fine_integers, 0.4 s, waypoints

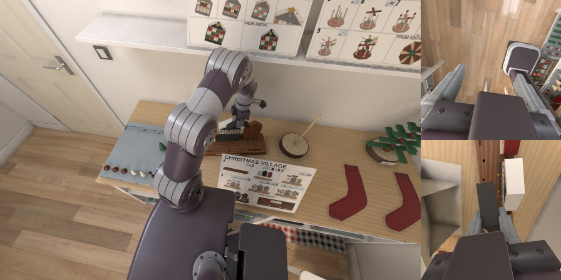R -99 -592 290, 0 0 -100, 33 -94 0, 31. L 299 454 341, 0 0 -100, 0 -100 0, 94. Base. Head -80 59. Camera -49 -67 962, 9 -51 -86, -98 -17 0
-9889,-59182,28986,30945,5299,15,3100,29912,45368,34063,31394,-1,-14,9400,0,0,0,-13960,10288

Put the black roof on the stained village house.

-18005,-64871,25924,31129,3683,-78,2703,29883,45331,34086,31412,0,-31,9400,3,-1,0,-13957,10288
